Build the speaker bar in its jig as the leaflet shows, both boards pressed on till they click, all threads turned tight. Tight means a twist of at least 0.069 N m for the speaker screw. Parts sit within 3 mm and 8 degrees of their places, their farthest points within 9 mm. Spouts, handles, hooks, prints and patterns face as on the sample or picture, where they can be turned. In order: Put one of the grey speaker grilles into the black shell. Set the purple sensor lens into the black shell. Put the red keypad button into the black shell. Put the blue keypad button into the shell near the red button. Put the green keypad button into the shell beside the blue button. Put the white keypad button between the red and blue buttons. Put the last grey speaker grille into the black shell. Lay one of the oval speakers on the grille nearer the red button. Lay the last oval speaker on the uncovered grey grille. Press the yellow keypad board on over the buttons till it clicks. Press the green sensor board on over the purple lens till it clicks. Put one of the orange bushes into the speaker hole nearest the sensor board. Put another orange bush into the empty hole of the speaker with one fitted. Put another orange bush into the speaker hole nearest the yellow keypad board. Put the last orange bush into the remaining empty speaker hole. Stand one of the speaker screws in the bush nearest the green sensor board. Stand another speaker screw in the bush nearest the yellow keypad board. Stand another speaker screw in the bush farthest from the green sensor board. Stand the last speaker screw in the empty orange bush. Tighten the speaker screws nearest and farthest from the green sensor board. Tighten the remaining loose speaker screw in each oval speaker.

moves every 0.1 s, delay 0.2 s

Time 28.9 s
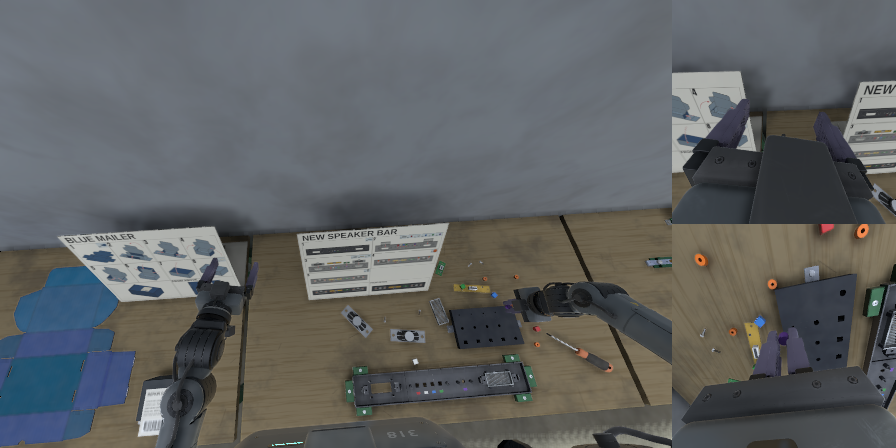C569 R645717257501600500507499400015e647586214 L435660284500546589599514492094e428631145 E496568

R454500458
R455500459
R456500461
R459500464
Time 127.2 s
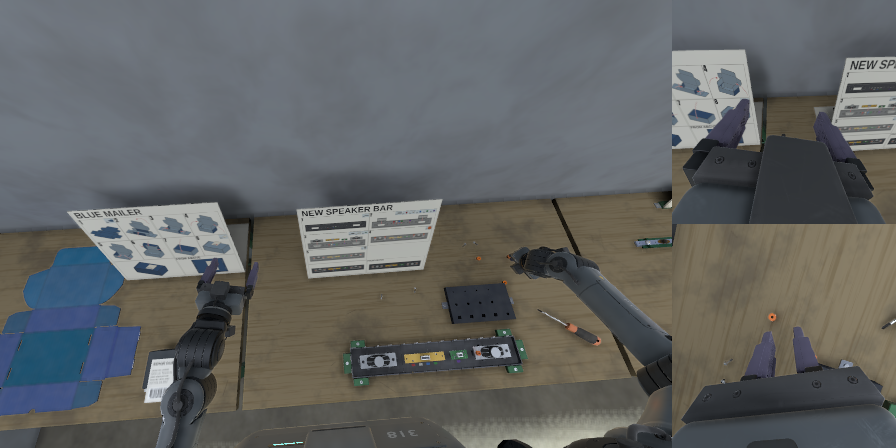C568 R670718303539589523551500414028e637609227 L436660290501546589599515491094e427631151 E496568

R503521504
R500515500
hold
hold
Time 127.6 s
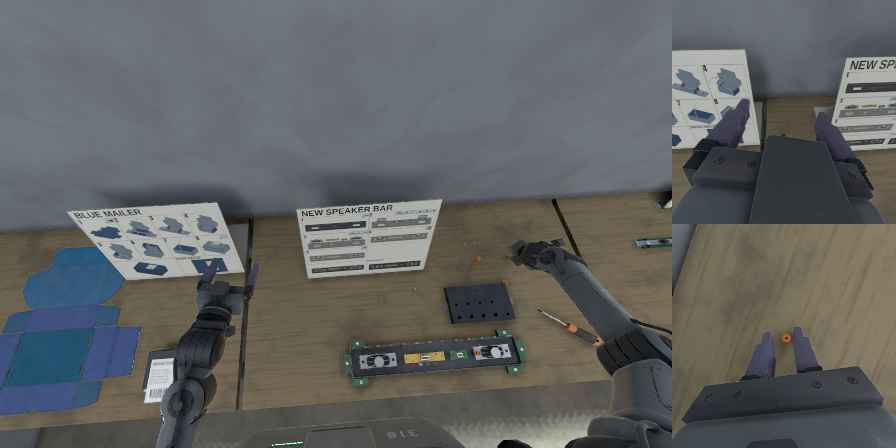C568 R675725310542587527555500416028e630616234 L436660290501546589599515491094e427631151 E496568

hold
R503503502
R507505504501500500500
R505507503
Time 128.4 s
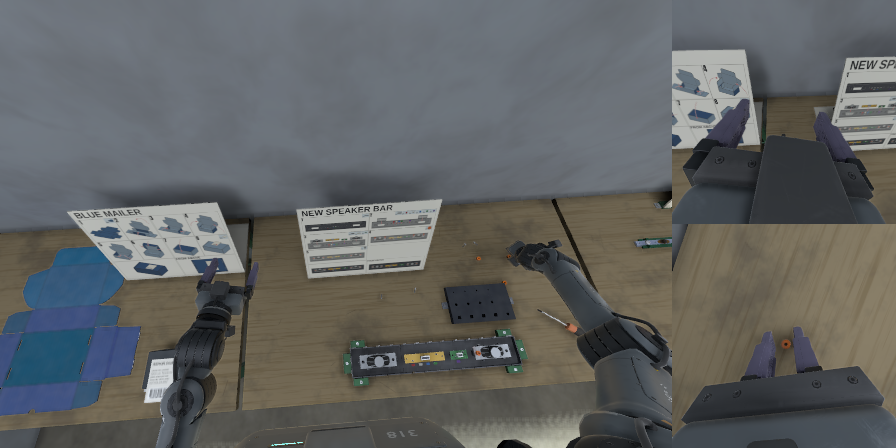C568 R677729311542587528555500416028e627619238 L436660290502546589599515491094e427631151 E496568

R500506500
R500503500
R500501500
hold
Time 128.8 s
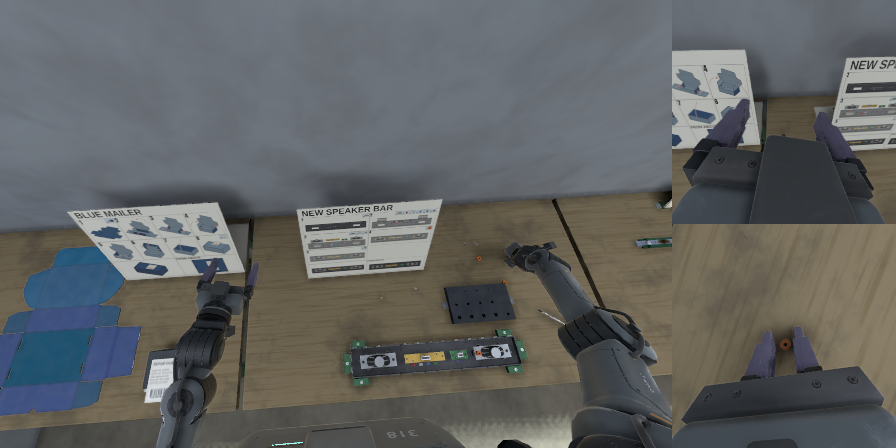C568 R677734311542587528555500416028e622622242 L436660290501546589599515491094e427631151 E496568

R500500500500500500482
hold
hold
hold
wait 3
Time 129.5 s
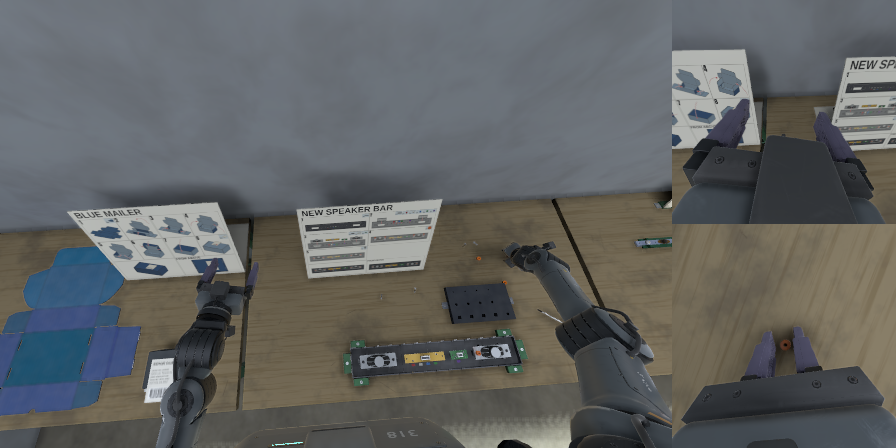C568 R677734311542587528555500416028e622622242 L436660290502546589599515491094e427631151 E496568

hold
hold
hold
R501491500
R500481499
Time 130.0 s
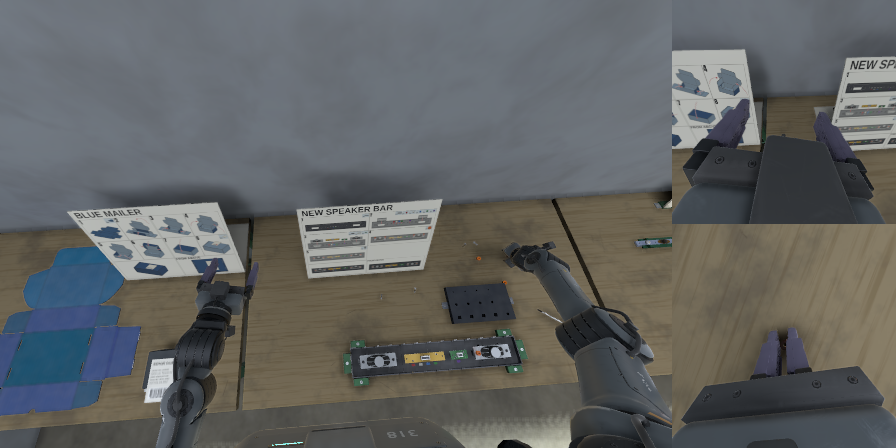C568 R677734311542587528555500416014e622622242 L436660290502546589599515491094e427631151 E496568

R501469495500501500500
R498464490500502500500
R493472475499504500500
R487486460500507501500
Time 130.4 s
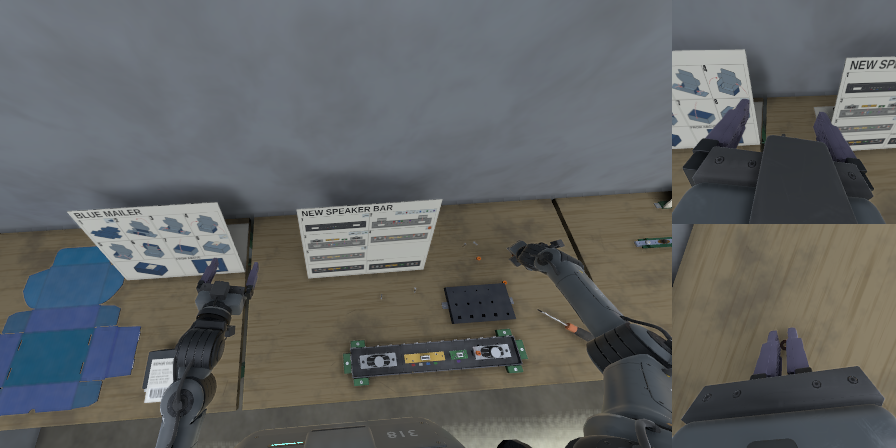C568 R676724310542586528554500416014e629617235 L436660290502546589599514491094e427631151 E496568

R483496447500509501500
R482500440500511500500
R482500439500511500500
R481500439500511500500
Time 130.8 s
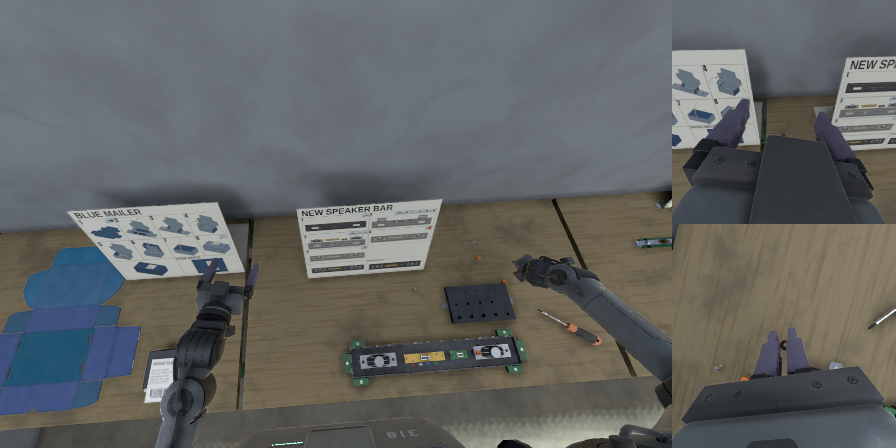C568 R670718291545586523544500410014e640605222 L436660290502546589599514491094e427631151 E496568

R481500439499511500500
R481500438499511501500
R482500439500511501500
R482500439500511500500
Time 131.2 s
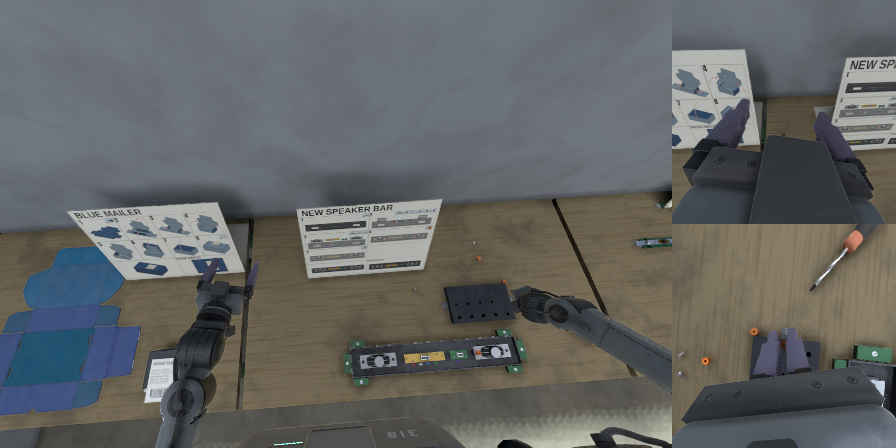C568 R661718265548586515529500404014e645594214 L436660290502546589599514491094e427631151 E496568

R482500440499511500500
R483502444499510500500
R488509457500508500500
R491517472500505500500
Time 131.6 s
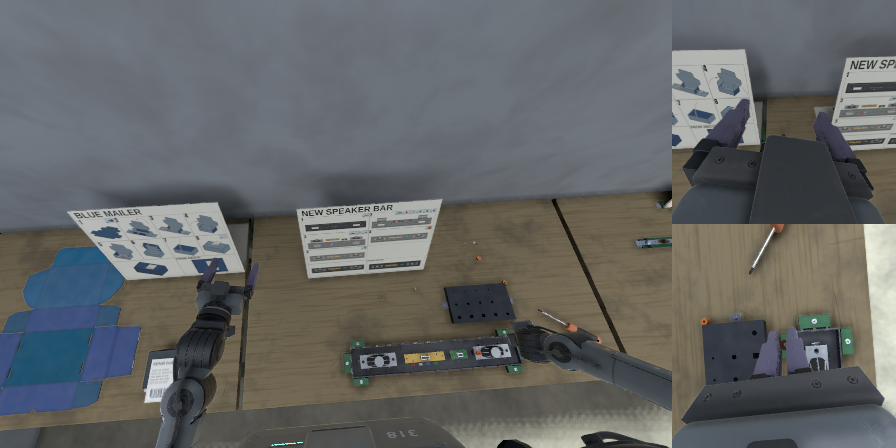C568 R653717238549587506512500401014e648586212 L436660290502546589599515491094e427631151 E496568

R495523487
R498524497500501500500
R500515500
hold
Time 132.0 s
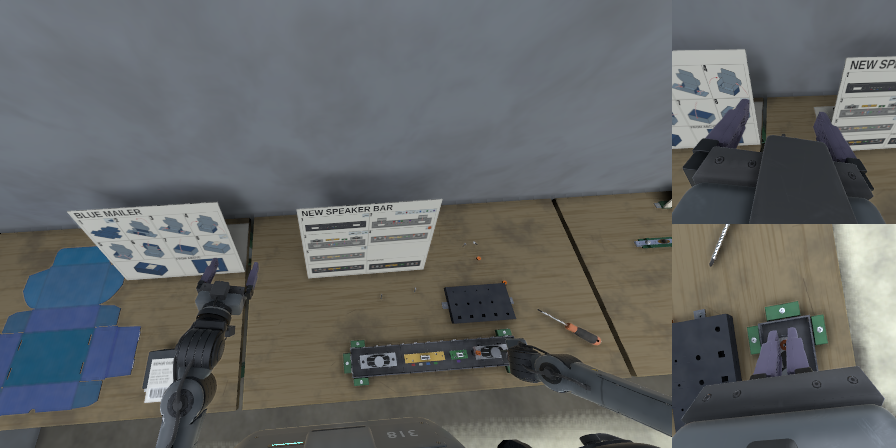C568 R650725227550587503506500400014e646591207 L436660290501546589599515491094e427631151 E496568

R501500500
hold
hold
R500502500
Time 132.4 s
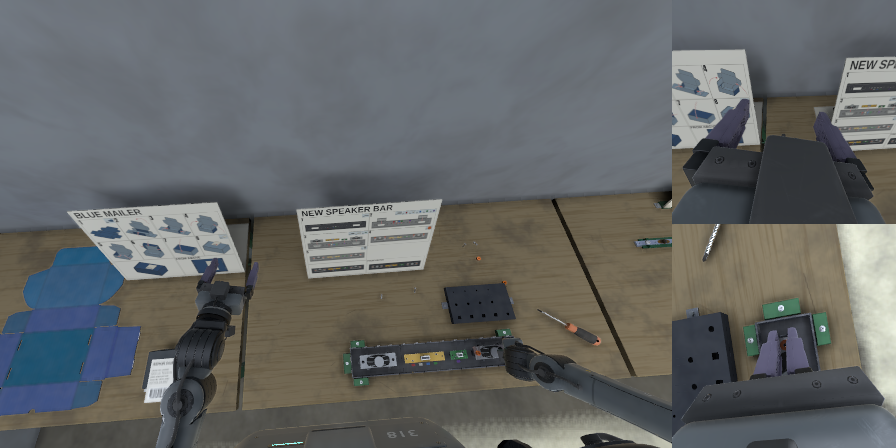C568 R650728228550587503505500400014e645595205 L436660290502546589599514491094e427631151 E496568

R501504500
R500505500
R500504500
R500503500
R500503500
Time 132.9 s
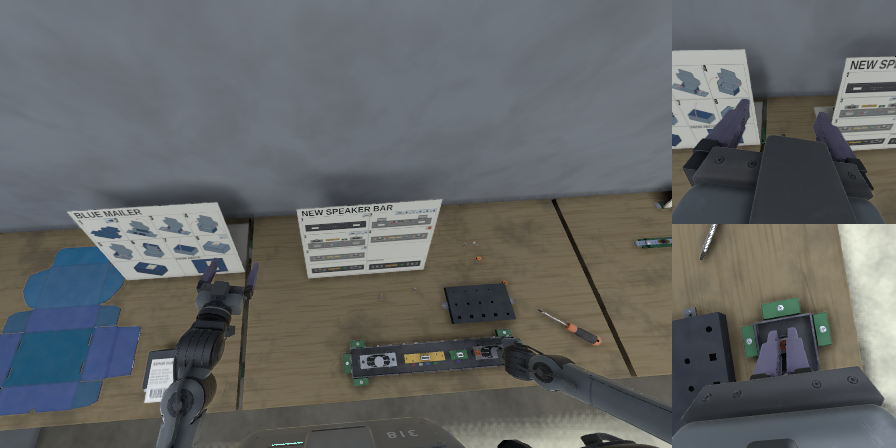C568 R650729228550587503505500400014e644596204 L436660290502546589599515491094e427631151 E496568

hold
hold
R500501500500500500510
R500501500500500500507
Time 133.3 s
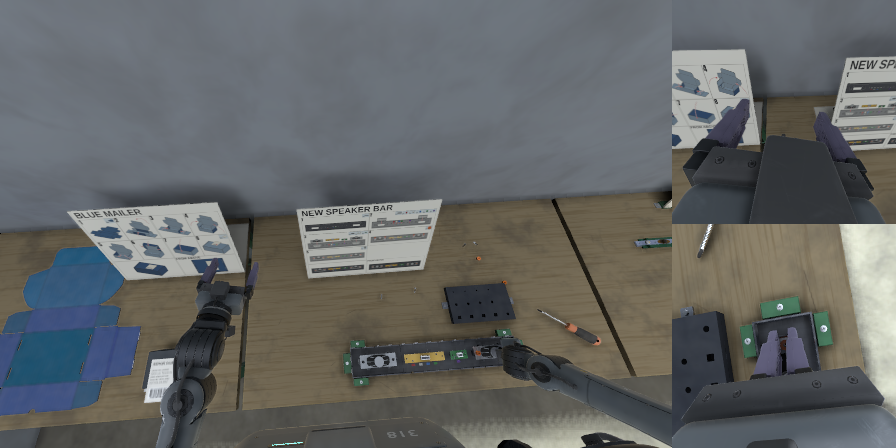C568 R650730228550587503506500400013e644597204 L436660290502546589599515491094e427631151 E496568

hold
hold
hold
hold
hold
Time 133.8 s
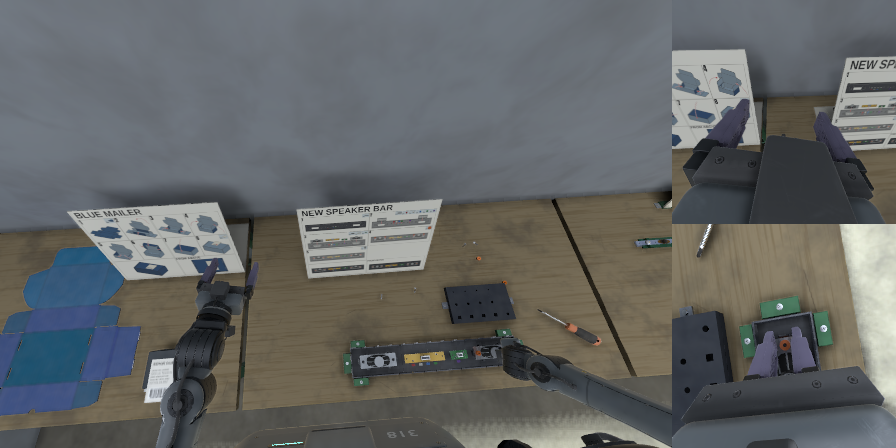C568 R650730227550587503506500400020e644598204 L436660290502546589599515491094e427631151 E496568

hold
R499489500
R497479500
R490480500
R478487499
